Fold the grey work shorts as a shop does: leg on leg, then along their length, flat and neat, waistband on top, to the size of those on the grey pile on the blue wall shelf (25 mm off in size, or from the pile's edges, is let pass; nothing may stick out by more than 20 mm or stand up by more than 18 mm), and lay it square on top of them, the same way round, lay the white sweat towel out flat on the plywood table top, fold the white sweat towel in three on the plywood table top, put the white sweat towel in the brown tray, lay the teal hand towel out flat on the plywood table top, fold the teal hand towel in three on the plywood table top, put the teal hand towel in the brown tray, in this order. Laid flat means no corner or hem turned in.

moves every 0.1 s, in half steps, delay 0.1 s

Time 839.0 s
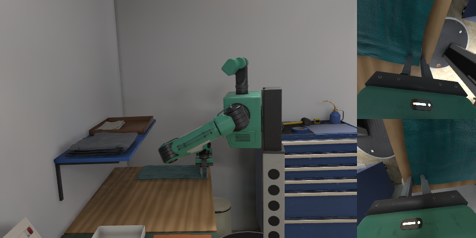C509 R537682806499600500400499507023e598623876 L532681751499600500600501493024e481614674

L504508499500500496500
R504506499500500498497 L504508499500500498497
hold
R506506499500500496497
hold
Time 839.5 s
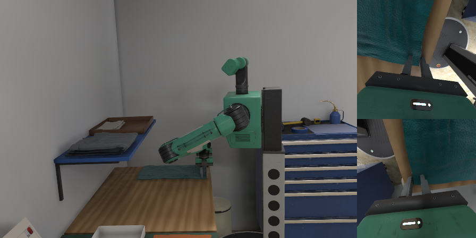C509 R537682806499600500400499507022e598622876 L532681751499600500600501493023e481614674

R504506499500500498497
hold
R504506499498500498497
hold
hold
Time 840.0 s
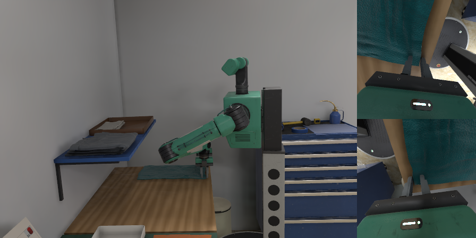C509 R537682806499600500400499507020e598622876 L532681751499600500600501493023e481614674

R504506499500500498497 L504508497500500496497
hold
hold
hold
hold
R506506499500500496490 L504508499498500498490
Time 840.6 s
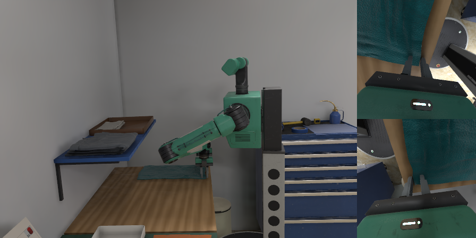C509 R537682806499600500400499507020e598622876 L532681751499600500600501493023e481615674

R506506499500500496490 L504508499498500498490
R504506499500500498494 L500508498500500498492
R504506499500500498494 L500508498500500498492
L500508498500500500493
L500508498500500500494
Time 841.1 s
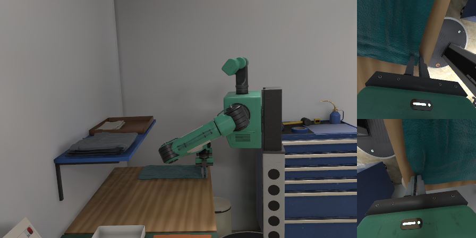C509 R537682806499600500400499507005e598622876 L533681751500600500600500493013e481615674

L500508498500500500495
R504506499500500498490 L498508498500500500495
L498508498500500500495
hold
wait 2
R502496498 L498498498
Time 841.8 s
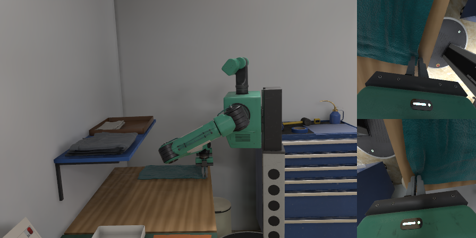C509 R537682806499600500400499507004e597623876 L533681751500600500600500493009e481615674

R500486498 L496488498e494488501
R496478500500502498500 L494482497498500498500e492484499
R492472499500500496500 L494478499499500496500e493484495
R490472499500500496500 L490476499500500496500e493484491
R488478499500500496500 L486476500500500496500
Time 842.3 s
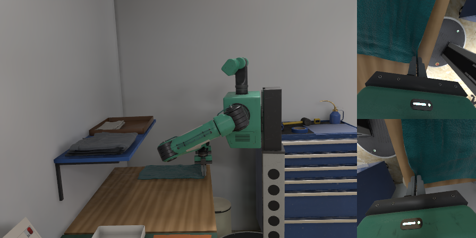C509 R536677806502600500400502507004e596622876 L531677751502600500600498493003e480612674

R490486499
L498494500500500498500
R502498498500500500500
hold
hold
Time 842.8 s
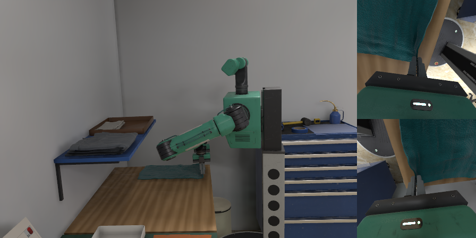C509 R534675806503600500400503507004e593622876 L530674751504600500600496493003e479610673

Le513528492
Le525556481
Le533568478
R500498498 L500500498e536566482
Le540564485
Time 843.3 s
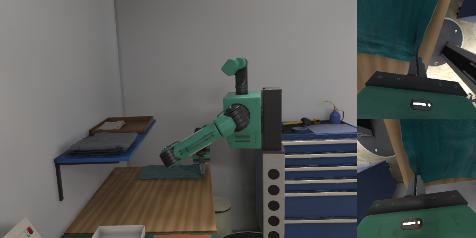C509 R534675806503600500400503507004e593622876 L530674751504600500600496493003e483619669

Le538558487
hold
hold
hold
hold
R490490501500500498500 L490488499
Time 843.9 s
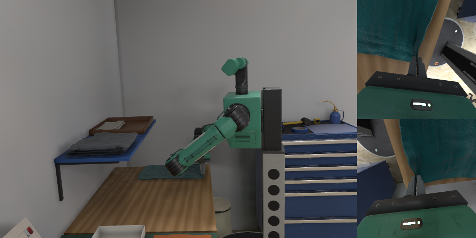C509 R534675806503600500400503507004e593622876 L530674751504600500600496493003e490630667

R478478501500500496500 L476476501500500498500
R466470502500500496500 L461468503500500496500
R457466503501500494500 L453466502499500494500
R453468504499500494500 L447468504499500494500
R451472506499500494500 L445472505501500492500
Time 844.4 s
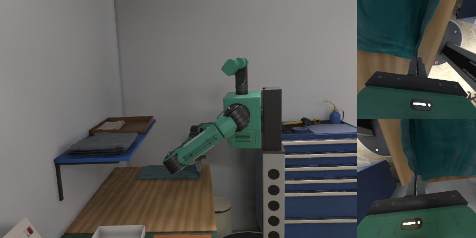C509 R527670807507600500400507507004e586623875 L522669752506600499600494493003e487625666

R449478506501500492500e447492491 L443478505501500492500
R447480504501500490500e436480494 L443480505499500492500
R445484503499500490500e438474496 L443484505499500492500
R445486505499500492500e440470497 L441486505499500490500
R445490505499500490500e440468495 L439490507501498490500
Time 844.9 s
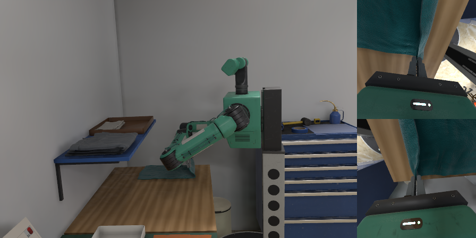C509 R513664808515599499401515507004e572620873 L507663754514599499599486493003e484620663

R445494503499500490500e441470491 L441496505501500490500
R445502503499500488500e444484481 L441502505499500490500
R447508506499500488500e446486479 L443508505499500488500
R447512504499500488500e442482477 L443514507499500488500
R447514504499500488500e447490473 L443518505499500488500
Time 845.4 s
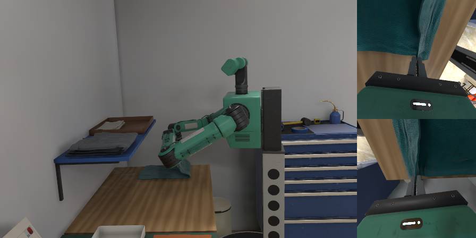C509 R500664810524597498403524507004e557613870 L493662755523597498597477493003e482617664

R447516504499500488500e447494469 L443518505499500488500
R449520504499500488500e445484469 L445520503499500488500
R451522504499500488500e446486467 L447522506499500490500
R451524504499500488500 L445526505499500490500
R453528504499500488500 L447530504499500488500
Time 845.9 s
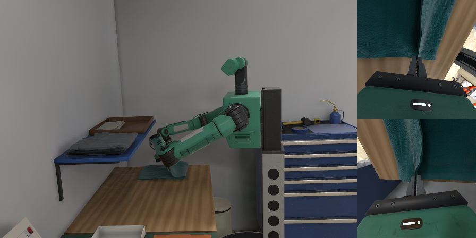C509 R485669812536593497407536507004e544610863 L476668757536593497593464493003e482616669

R455528505501500490500 L451530504499500490500
R466526502501500494500 L463528504501498494500
R476520501500500496500 L476520501500498496500
L488510499
R498500498
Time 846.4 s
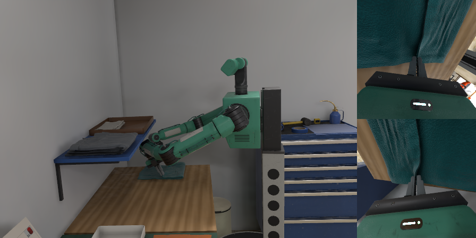C509 R474677813544590497410544506004e534612853 L465676759544590497590456494003e482617677

R502498498
hold
hold
R498500498 L500502500
R494502499 L498504500
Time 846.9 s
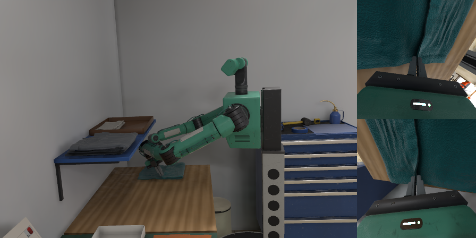C509 R474677813544590497410544507004e534612853 L464676759544590497590456494003e483617678

R494502499 L498504498
L500502498
R500498498
hold
hold
hold
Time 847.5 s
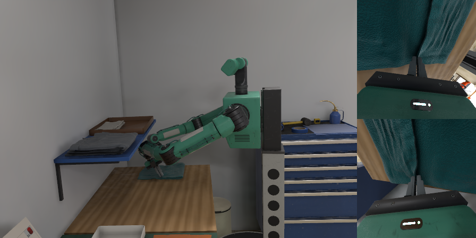C509 R472678813544590497410544507004e533612852 L464677759544590497590456494004e483617678

hold
L502496500
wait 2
R502498498500500500518 L502500498500500500519
hold
L502498498
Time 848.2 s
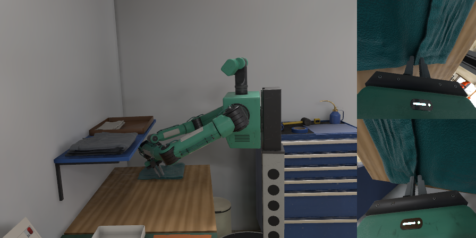C509 R472678813544590497410544506018e533612852 L464677759544590497590456494022e483617678

hold
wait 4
R494482499500500502520 L496486500500500502520
R486468498501500504500 L488476501501502506500
R472464501501500510500 L474470501501502510500
R462470501500500514500 L464476500500500514500
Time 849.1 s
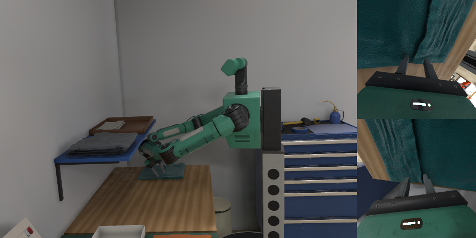C509 R471675814542590497410543507042e532611852 L462675759542591497590457494042e482616678

R447478504502500518500 L452482500502500518500
R439488505501500522500 L444490499501500522500
R437496504501500522500 L440494499501500522500
R439498505501500522500 L441498501501500522500
R437502502503500525500e480492479 L441500503503500525500
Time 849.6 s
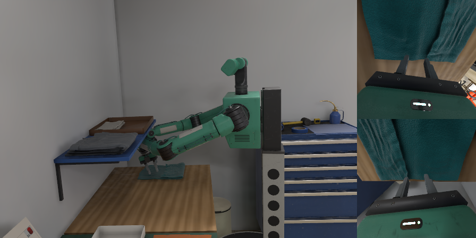C509 R457671815527596498404527507042e529607850 L449671760527596498596473493042e480611679

R439506505503500525500e482492482 L441504501503500525500
R439512503501500524500e484496480 L443506501501500524500
R439514503501500524500 L443508501501500522500
R449512504502500520500 L454508500502500518500
R466510502500500514500 L466506498502500514500
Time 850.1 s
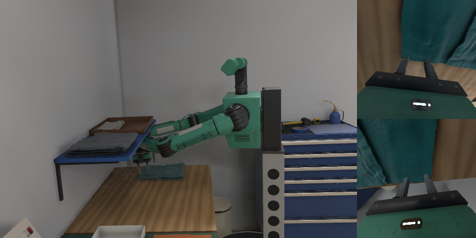C509 R440673816507600499400507507042e525606845 L434673761507600499599493493042e479607682

R484504498 L484502500501500508500
R496500500
hold
hold
hold
